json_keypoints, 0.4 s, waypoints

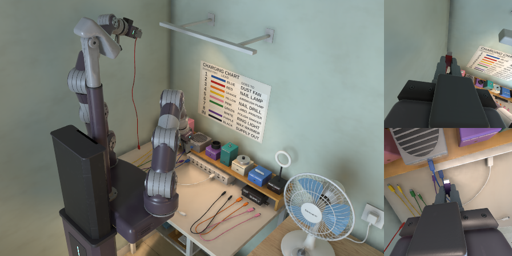R 476 80 130, 26 -1 -97, -7 -100 -1, 15. L 379 319 674, 87 27 -42, 25 -96 -10, 15. Base. Camera -642 -956 1154, 64 57 -51, 69 -73 4
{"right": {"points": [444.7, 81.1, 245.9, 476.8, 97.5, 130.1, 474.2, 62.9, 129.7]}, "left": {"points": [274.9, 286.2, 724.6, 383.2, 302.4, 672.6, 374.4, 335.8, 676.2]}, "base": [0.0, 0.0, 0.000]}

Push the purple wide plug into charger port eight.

{"right": {"points": [449.3, -37.6, 222.1, 480.4, -28.6, 106.0, 479.7, -48.7, 106.1]}, "left": {"points": [274.7, 285.6, 724.6, 381.1, 309.1, 673.5, 376.0, 328.3, 675.6]}, "base": [0.2, 0.0, 0.000]}
